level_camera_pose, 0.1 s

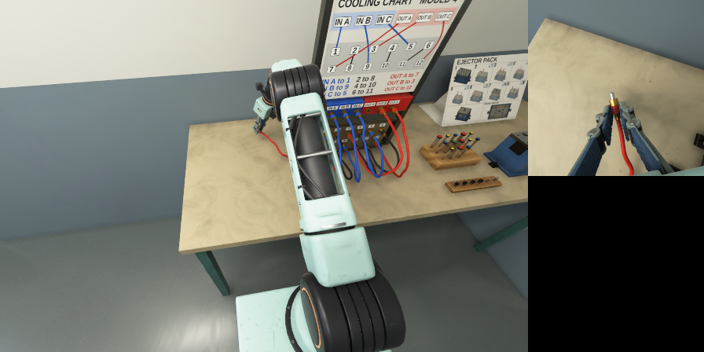R -23 616 782, -26 93 26, 69 -1 73, 15. Base. Head -9 50. Camera 690, 0 77 64, 100 0 0
R494654446474593526569499573015 B500500500 E500500

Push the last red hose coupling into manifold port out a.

R499649434475593526571500570000
